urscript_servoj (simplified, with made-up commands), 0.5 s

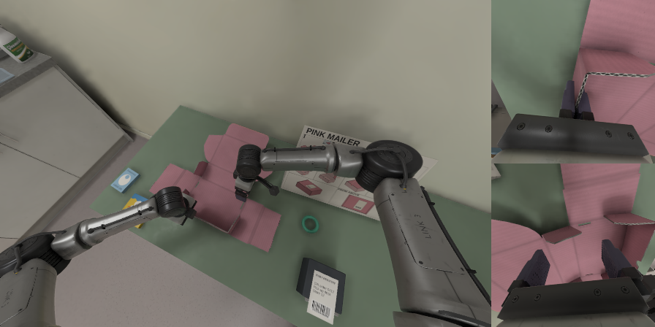R joints 80 19 -101 102 83 -77 18, 437 -4 125, -10 4 -99, -91 40 11, 88. L joints 38 53 -69 124 53 -88 -48, 356 226 46, 1 0 -100, 91 -42 1, 2. Torso joints 361. Base. Head 0 62. Camera 225 0 712, 47 0 -88, 0 -100 0
right: servoj([1.3886, 0.3242, -1.7552, 1.7735, 1.4552, -1.3410, 0.3098])
right: rq_move(17)
left: servoj([0.6567, 0.9176, -1.2009, 2.1713, 0.9171, -1.5355, -0.8437])
left: rq_move(249)
set_torso([0.361])
set_base([0.000, 0.000, 0.0000])
set_head([0.0023, 1.0806])

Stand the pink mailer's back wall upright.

right: servoj([1.3052, 0.3214, -1.7736, 1.6349, 1.4303, -1.2841, 0.1754])
left: servoj([0.6573, 0.9147, -1.2023, 2.1673, 0.9195, -1.5369, -0.8466])
left: rq_move(254)
set_base([0.000, 0.000, 0.0003])
set_head([0.0050, 1.0804])
